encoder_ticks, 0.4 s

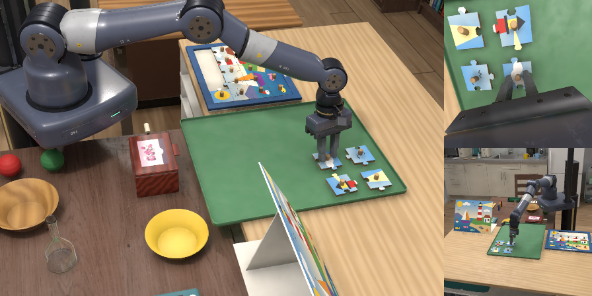R joints -46 85 24 -11 66 -116, 572 470 28, 20 -5 -98, -24 -97 0, 25. Torso joints 584. Base. Camera 1191 -486 1011, -55 51 -66, 66 75 3
1528,3011,2320,1922,2795,728,25,584,0,0,2048

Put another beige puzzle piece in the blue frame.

1528,3012,2318,1922,2796,727,0,584,0,0,2048
